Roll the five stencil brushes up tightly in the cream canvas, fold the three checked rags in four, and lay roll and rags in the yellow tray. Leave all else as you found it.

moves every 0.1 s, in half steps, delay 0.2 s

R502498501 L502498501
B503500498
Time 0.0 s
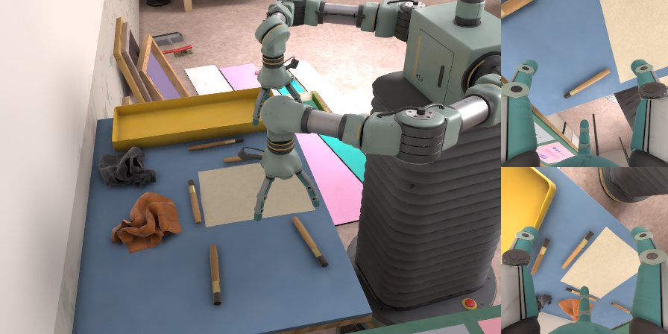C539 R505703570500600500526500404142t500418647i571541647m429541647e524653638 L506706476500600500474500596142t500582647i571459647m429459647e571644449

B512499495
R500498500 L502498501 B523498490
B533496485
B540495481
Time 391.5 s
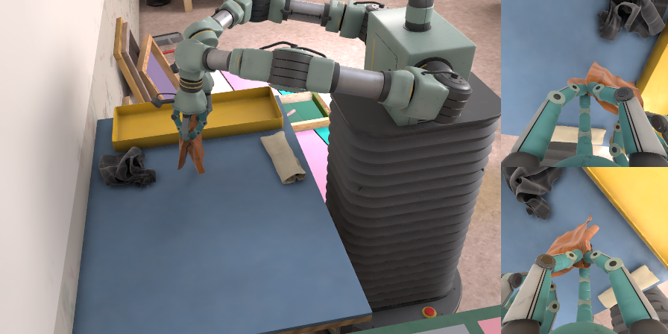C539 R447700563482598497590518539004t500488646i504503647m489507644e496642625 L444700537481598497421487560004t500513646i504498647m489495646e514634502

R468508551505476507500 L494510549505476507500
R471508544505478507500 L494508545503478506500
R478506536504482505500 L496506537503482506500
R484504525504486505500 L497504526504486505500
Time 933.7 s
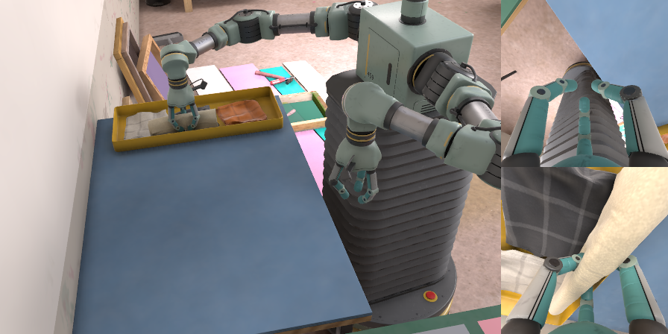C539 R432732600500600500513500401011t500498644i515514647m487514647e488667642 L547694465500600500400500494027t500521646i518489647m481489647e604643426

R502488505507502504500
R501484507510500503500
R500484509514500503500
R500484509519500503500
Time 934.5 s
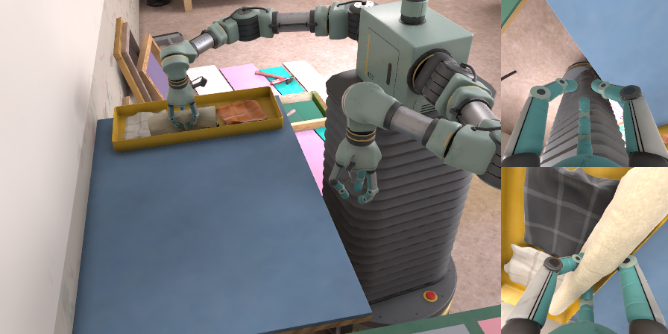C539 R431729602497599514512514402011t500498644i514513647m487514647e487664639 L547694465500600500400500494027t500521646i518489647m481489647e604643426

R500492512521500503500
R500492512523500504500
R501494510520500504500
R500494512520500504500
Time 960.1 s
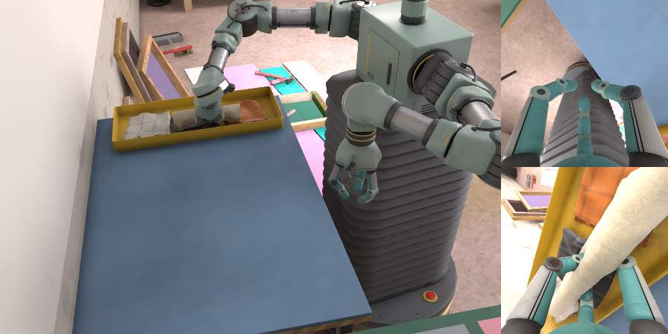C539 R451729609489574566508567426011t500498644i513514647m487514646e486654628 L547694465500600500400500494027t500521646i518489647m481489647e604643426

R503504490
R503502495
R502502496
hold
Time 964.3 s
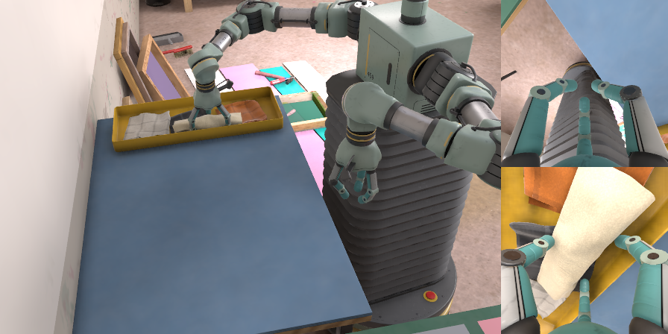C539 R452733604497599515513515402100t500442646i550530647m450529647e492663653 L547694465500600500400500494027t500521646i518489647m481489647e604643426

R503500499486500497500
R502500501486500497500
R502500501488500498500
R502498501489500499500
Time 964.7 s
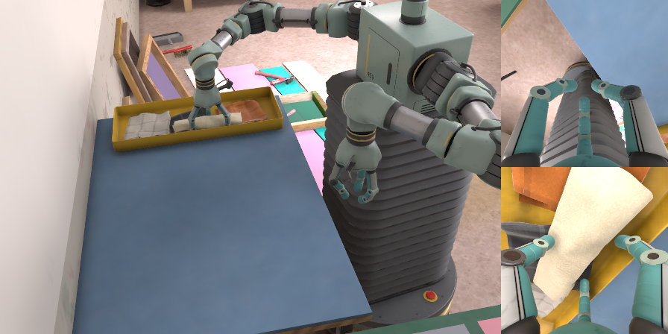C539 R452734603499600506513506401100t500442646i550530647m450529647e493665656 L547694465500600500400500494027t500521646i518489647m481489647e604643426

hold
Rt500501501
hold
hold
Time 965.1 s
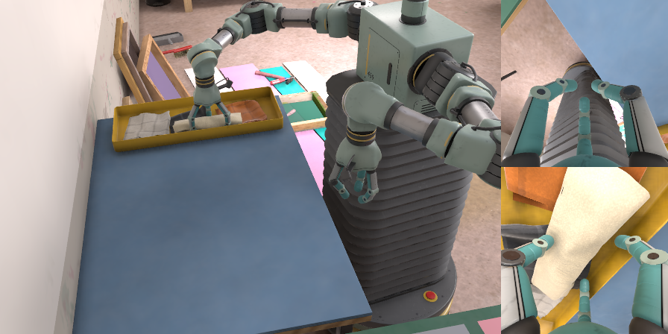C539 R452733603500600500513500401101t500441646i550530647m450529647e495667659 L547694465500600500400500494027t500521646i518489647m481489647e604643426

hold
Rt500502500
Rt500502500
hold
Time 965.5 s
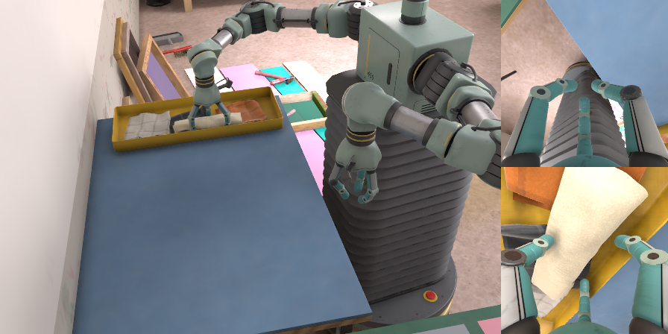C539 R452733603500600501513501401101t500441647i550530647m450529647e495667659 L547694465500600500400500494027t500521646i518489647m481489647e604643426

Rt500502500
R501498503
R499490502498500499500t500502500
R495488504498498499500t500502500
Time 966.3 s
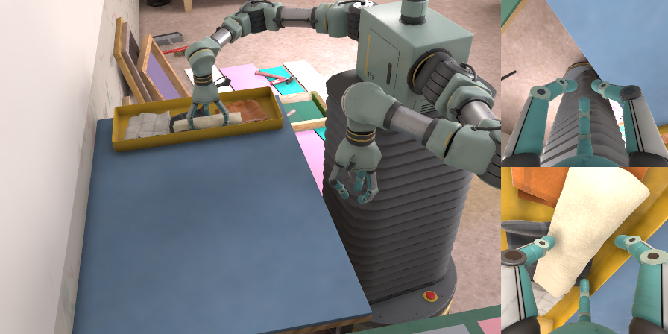C539 R451732603500600500514500401100t500443647i550530647m450529647e494666659 L546694465500600500400500494027t500521646i518489647m481489647e604643426

hold
hold
hold
R501498498
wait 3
Rt500493500
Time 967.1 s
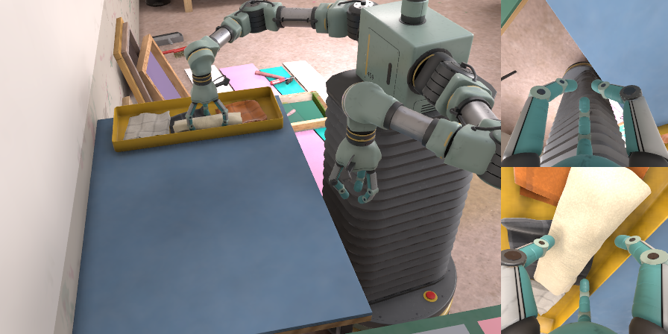C539 R450732603500600500515500401100t500442647i550530647m450529647e494665658 L547694465500600500400500494027t500521646i518489647m481489647e604643426

Rt500496501
Rt500497501
Rt500497501
Rt500496501
Rt500495500
Rt500495500
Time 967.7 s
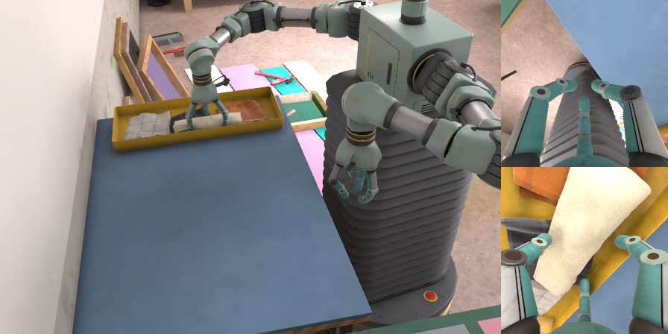C539 R450732603500600500515500401104t500437647i550530647m450529647e494666658 L547694465500600500400500494027t500521646i518489647m481489647e604643426

Rt500495500
Rt500495500
Rt500495500
Rt500495499
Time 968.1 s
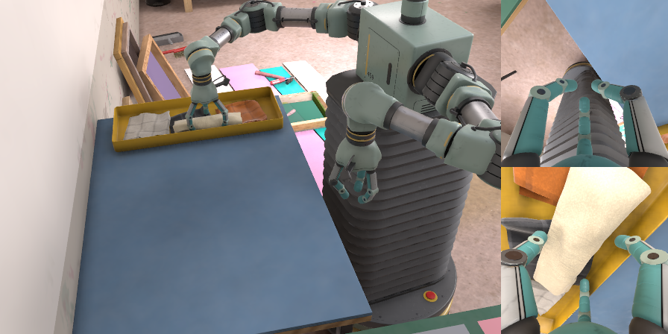C539 R450732603500600500515500401109t500430648i550530647m450529647e494666658 L547694465500600500400500494027t500521646i518489647m481489647e604643426

Rt500494499
Rt500495499
Rt500495499
R499498502499498502500
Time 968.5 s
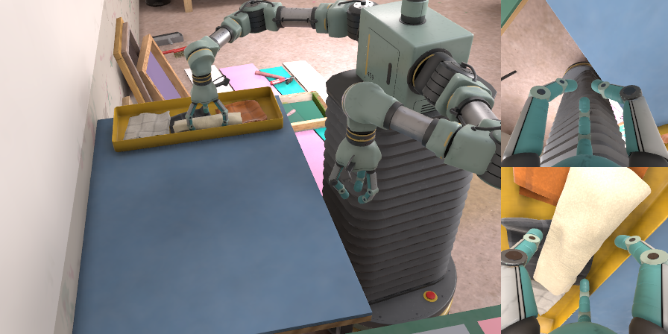C539 R450732603500600500515500401113t500423647i550530647m450529647e494665658 L547694465500600500400500494027t500521646i518489647m481489647e604643426

R496500503
R495504502
R495508502t500501500
R497510501
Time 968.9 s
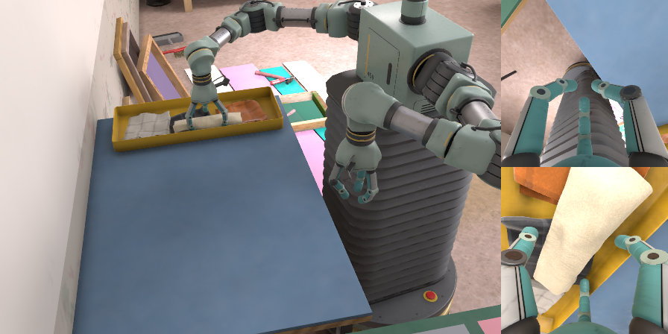C539 R450732603500600500515500401116t500419646i550530647m450529647e494666658 L547694465500600500400500494027t500521646i518489647m481489647e604643426

R499510502
R502508501
R502506501
hold
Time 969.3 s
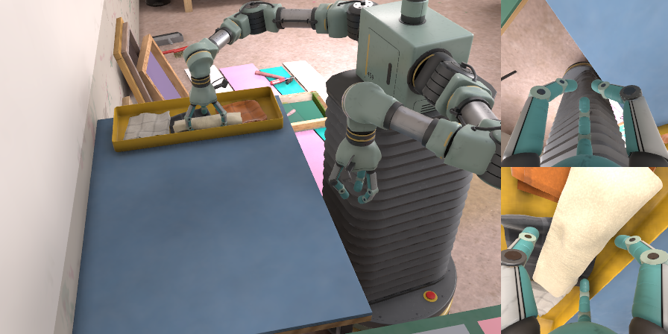C539 R449734603500600499515499401115t500419646i550530647m450529647e494667658 L546694465500600500400500494027t500521646i518489647m481489647e604643426

hold
R502498501
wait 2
Rt500507502
Rt500518505
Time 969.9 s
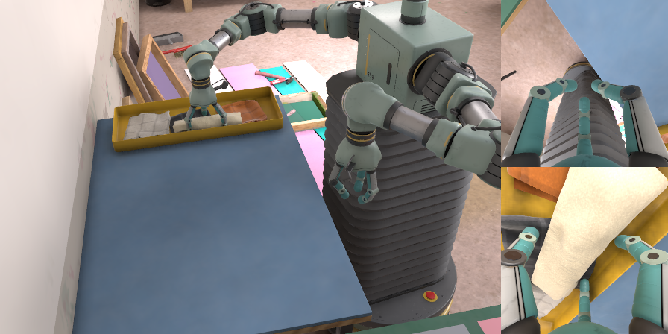C539 R449735603500600499515499401115t500419646i550530647m450529647e494667658 L547694465500600500400500494027t500521646i518489647m481489647e604643426

Rt500518505
Rt500516503
Rt500511501
Rt500508500
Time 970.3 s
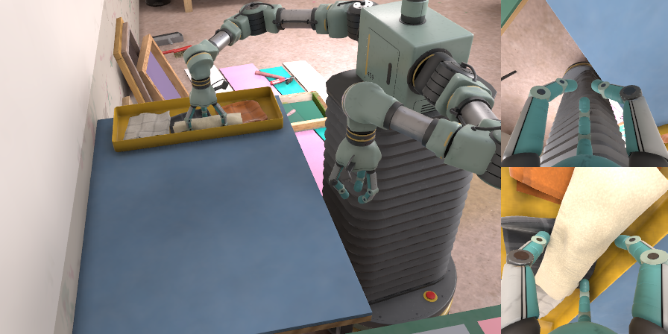C539 R449735603500600499515499401106t500434651i550530647m450529647e494667658 L547694465500600500400500494027t500521646i518489647m481489647e604643426

Rt500508500
Rt500508499
Rt500508499
Rt500509499
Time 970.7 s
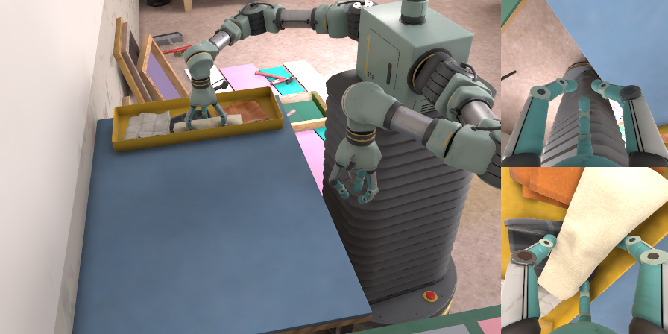C539 R449735603500600499515500401099t500445651i550530647m450530647e494667658 L547694465500600500400500494027t500521646i518489647m481489647e604643426

Rt500510498
Rt500509498
Rt500509498
Rt500508497
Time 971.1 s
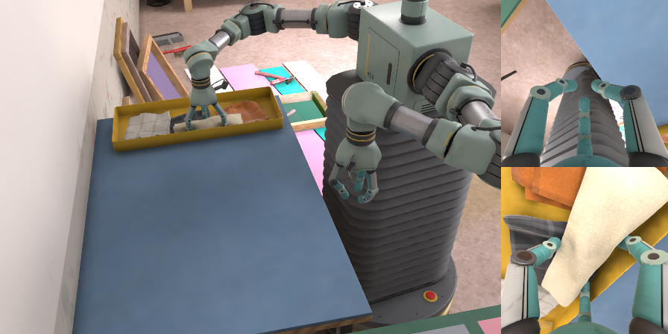C539 R449735603500600499515500401095t500451650i550531647m450530647e494667658 L547694465500600500400500494027t500521646i518489647m481489647e604643426

Rt500509497
Rt500510497
Rt500511496
Rt500510497
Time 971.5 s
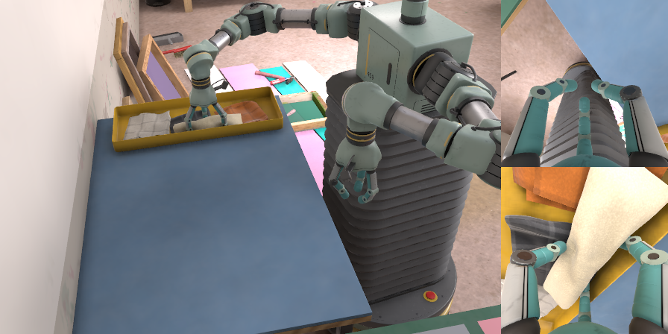C539 R449735603500600499515500401088t500462646i551530647m450530647e494667658 L547694465500600500400500494027t500521646i518489647m481489647e604643426

Rt500506499
Rt500497502
Rt500493503
Rt500493502
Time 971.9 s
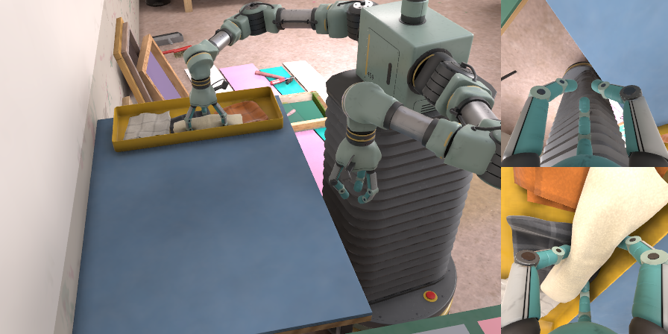C539 R449735603500600499515500401082t500470644i551530647m449530647e494667658 L547694465500600500400500494027t500521646i518489647m481489647e604643426

hold
hold
hold
hold
hold
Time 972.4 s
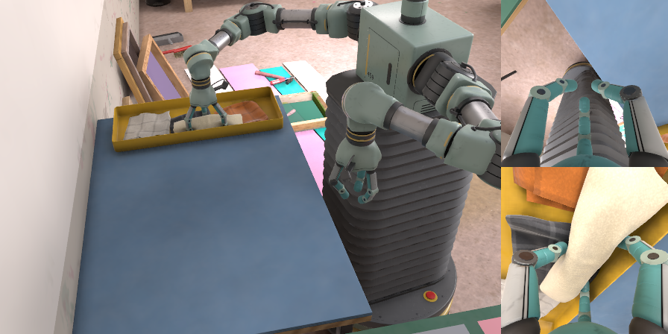C539 R449735603500600499515499401087t500463647i551530647m449530647e494667658 L547694465500600500400500494027t500521646i518489647m481489647e604643426

Rt500485500i495496500m505497500
Rt500477500i502501500m498501500
Rt500479500i504502500m496502500
Ri506503500
Ri503501500
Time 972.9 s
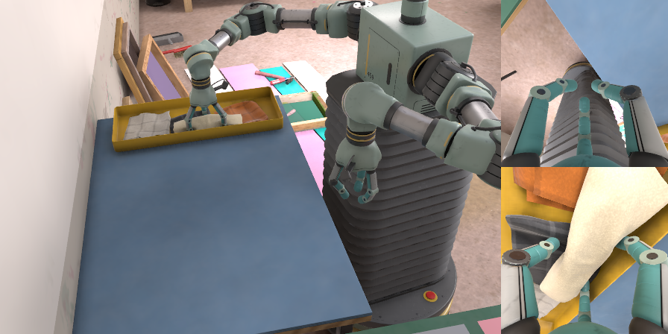C539 R449735603500600499515499401098t500445647i550529647m450529647e494667658 L547694465500600500400500494027t500521646i518489647m481489647e604643426

hold
hold
hold
hold
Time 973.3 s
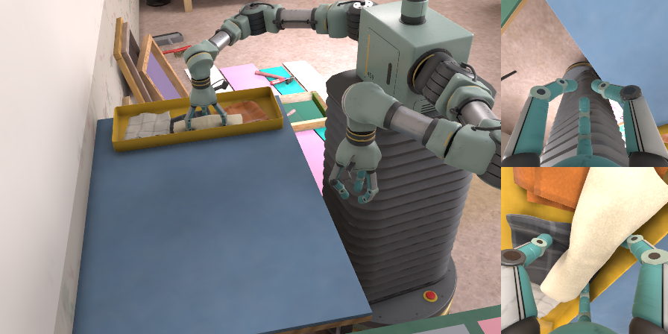C539 R449735603500600499515499401107t500438647i554531647m447531647e494667658 L547694465500600500400500494027t500521646i518489647m481489647e604643426

hold
hold
hold
hold
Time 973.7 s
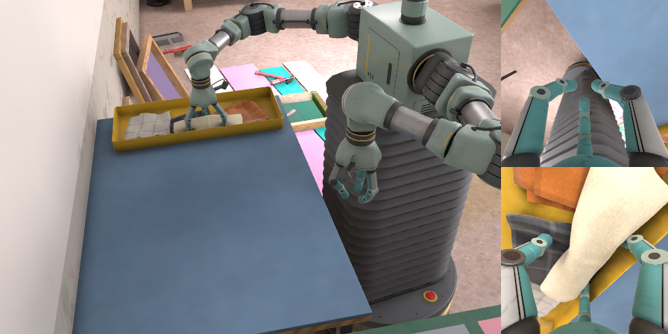C539 R449735603500600499515499401107t500438647i554531647m447531647e494667658 L547694465500600500400500494027t500521646i518489647m481489647e604643426

hold
R503496499
hold
hold
hold
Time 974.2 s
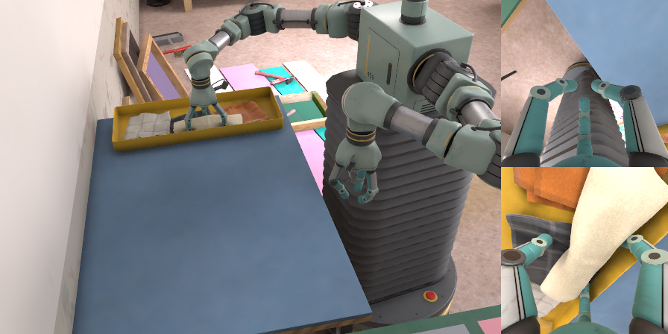C539 R449735603500600499515499401107t500438647i554531647m447531647e494667658 L547694465500600500400500494027t500521646i518489647m481489647e604643426

R502498501503500499500
hold
hold
hold
hold
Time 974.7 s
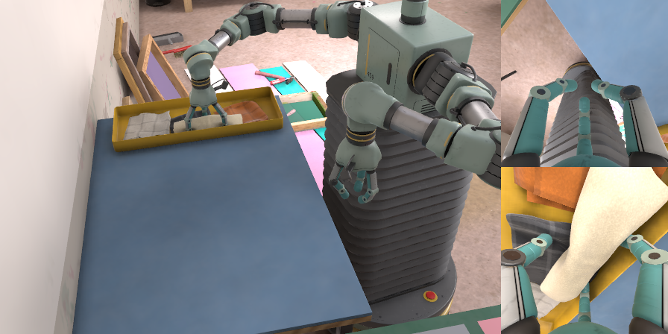C539 R449735603500600500515500401107t500438647i554531647m447531647e494667657 L547694465500600500400500494027t500521646i518489647m481489647e604643426

R503496499
hold
hold
hold
hold
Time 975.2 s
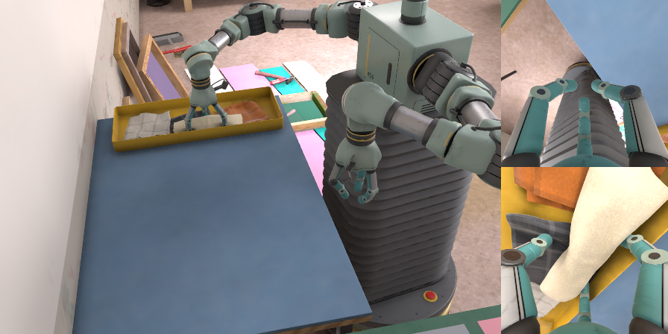C539 R449735603500600501515501401107t500438647i554531647m447531647e494667657 L547694465500600500400500494027t500521646i518489647m481489647e604643426

hold
R502498501
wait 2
R502494501
R502492501
R503486499
R503484499
R503480499
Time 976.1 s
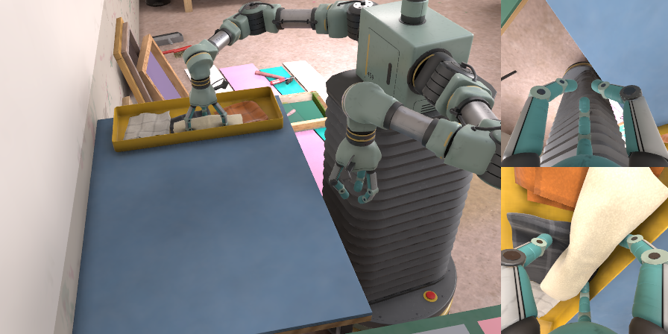C539 R449734603500600501515501401107t500438647i554531647m447531647e494667657 L547694465500600500400500494027t500521646i518489647m481489647e604643426

R502478501497500501500
R502476501
R502476501
R502476501500500500500
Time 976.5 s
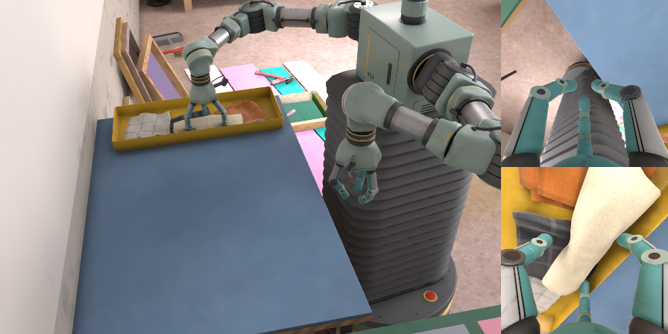C539 R449731602500600500515500401107t500438647i554531647m447531647e494665657 L547694465500600500400500494027t500521646i518489647m481489647e604643426

R502476501
R502476501
R502476501
R502478501
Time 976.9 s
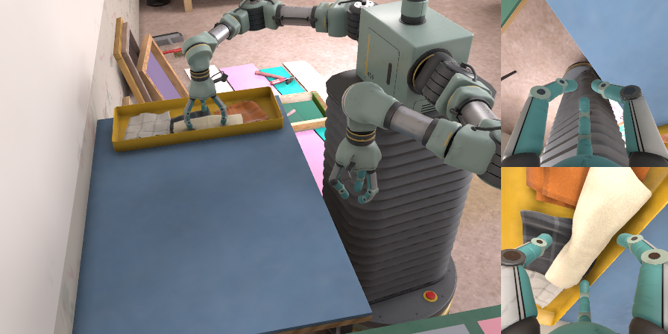C539 R449727602500600500515500401107t500438647i554531647m447531647e494663657 L547694465500600500400500494027t500521646i518489647m481489647e604643426

R502478501
R502480501
R502482501
R502486501
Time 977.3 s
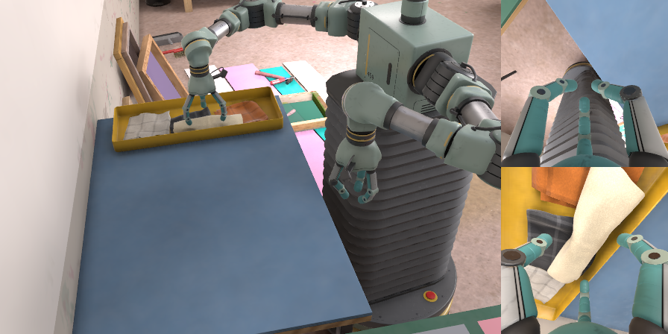C539 R449723602500600500515500401107t500438647i554531647m447531647e494661657 L547694465500600500400500494027t500521646i518489647m481489647e604643426

R502488501
hold
hold
hold
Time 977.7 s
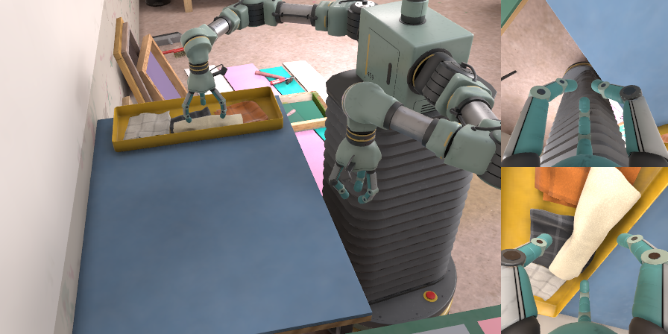C539 R449721602500600500515500401107t500438647i554531647m447531647e494660657 L547694465500600500400500494027t500521646i518489647m481489647e604643426

Ri506504500m494503500
Ri508505499m493504500
Ri509506498m491505498
Ri508505498m491505498
Ri506504499
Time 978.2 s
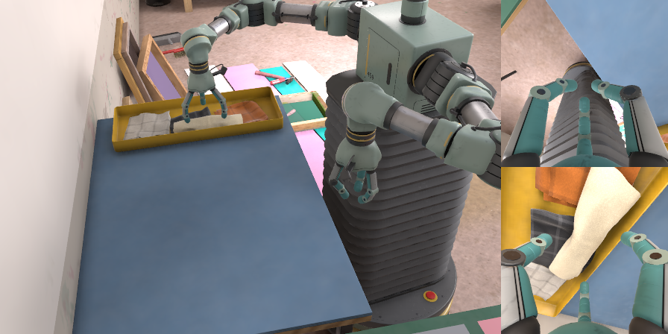C539 R449721602500600500515500401114t500438647i558534647m442533647e494660657 L547694465500600500400500494027t500521646i518489647m481489647e604643426

Ri505503499m495503499
Ri504502500m496502500
Ri504502500m496502500
Ri504502499m496502499
Ri505503499m496503499
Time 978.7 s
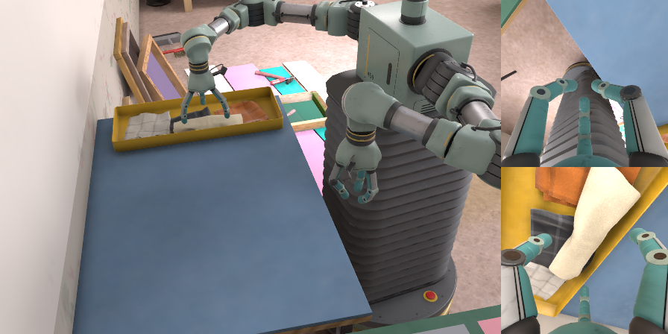C539 R449721602500600500515500401132t500438647i570540645m431540645e494660657 L547694465500600500400500494027t500521646i518489647m481489647e604643426

Ri505503498m496503499
Ri505503498m496502499
Ri505503498m496502499
Rm496502499
R502498505502500501500i504502499m496502499
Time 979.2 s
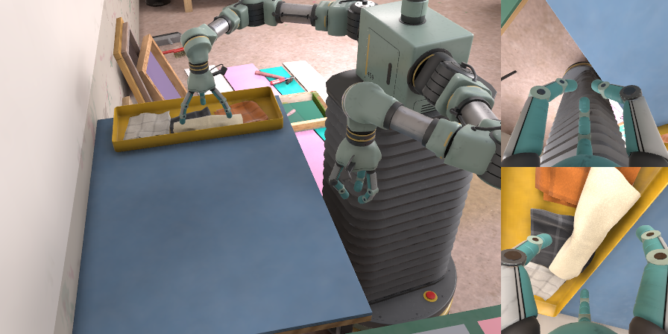C539 R449721602500600500515500401141t500438647i576544643m425543644e494660657 L547694465500600500400500494027t500521646i518489647m481489647e604643426

R500498512504500500500i502501499m496502498
R499496522509500500500
R500494530511500501500m498501499
R499494536512500502500
R499496538513500501500
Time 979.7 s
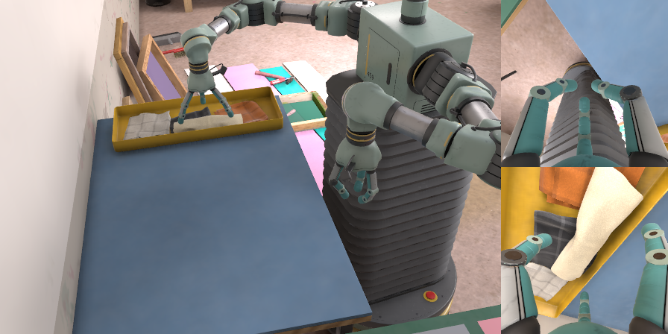C539 R449721604500600502516502401142t500438647i580547641m420546641e494659658 L547694465500600500400500494027t500521646i518489647m481489647e604643426

R497496542515500501500
R497496542515502501500
R497496542515500501500
R500496541515500501500
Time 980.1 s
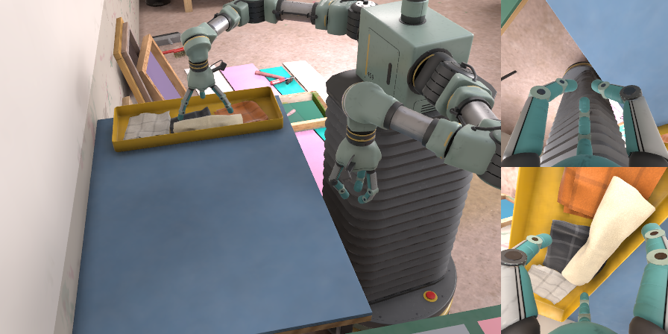C539 R448721611499599510515510402142t500438647i581547641m419547641e494657659 L547694465500600500400500494027t500521646i518489647m481489647e604643426

R498496540515500501500
R498496540515500501500
R498498540515500501500
R498498540517500502500
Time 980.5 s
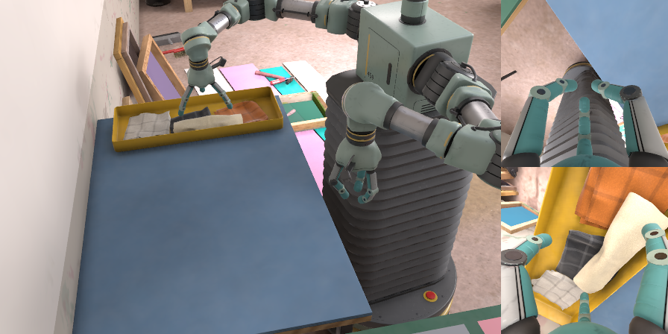C539 R447720618498598520515520403142t500438647i581547641m419547641e495655660 L547694465500600500400500494027t500521646i518489647m481489647e604643426

R498506538519500503500
R498514533521500503500
R500522525520500502500
R500522516517500502500
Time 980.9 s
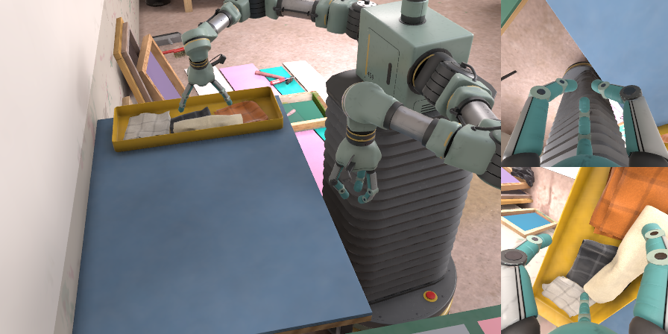C539 R447721626497595530515530406142t500438647i581547641m419547641e495653661 L547694465500600500400500494027t500521646i518489647m481489647e604643426

R501520510512500502500
R501514507510500503500
R502508505
hold
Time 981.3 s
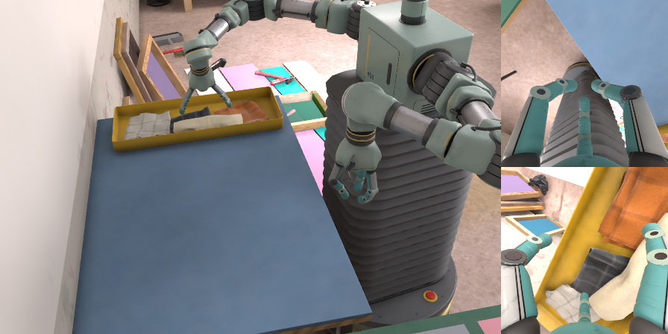C539 R446725629496592540514540409142t500438647i581547641m419547641e494654658 L546694465500600500400500494027t500521646i518489647m481489647e604643426

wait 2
R502498501
R502500501
R503504499
R503508499
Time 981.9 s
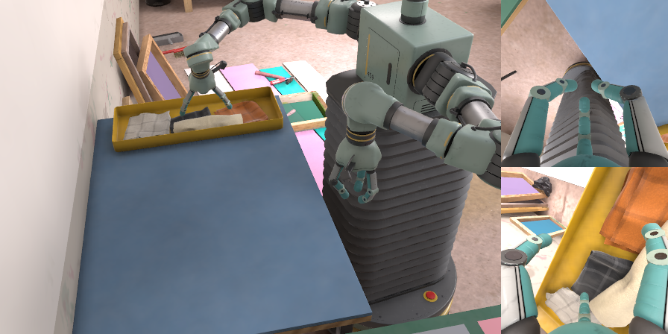C539 R446726630495591542514542410142t500438647i581547641m419547641e494655658 L547694465500600500400500494027t500521646i518489647m481489647e604643426

R503510499
R502510501
R502510501500498500500
R500510500
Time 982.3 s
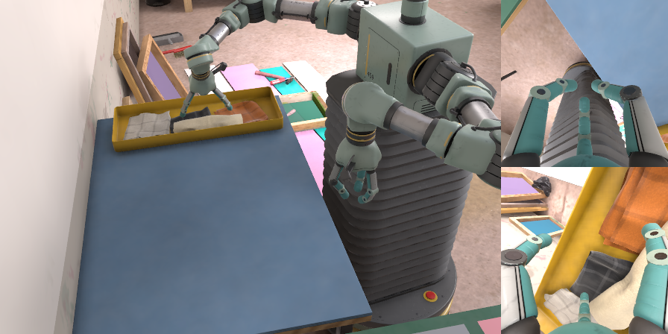C539 R446728630495591542514542410142t500438647i581547641m419547641e494656657 L547694465500600500400500494027t500521646i518489647m481489647e604643426

R501512498
R502510496
R503510495
R504506493
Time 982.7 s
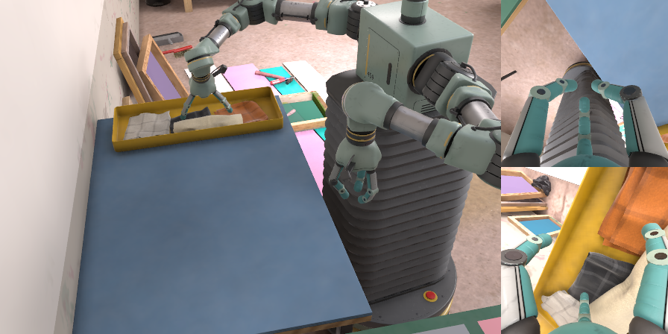C539 R446730630495591542515542411142t500438647i581547641m419547641e493657657 L547694465500600500400500494027t500521646i518489647m481489647e604643426

R505504491
R504500489
R504498489
R504498489
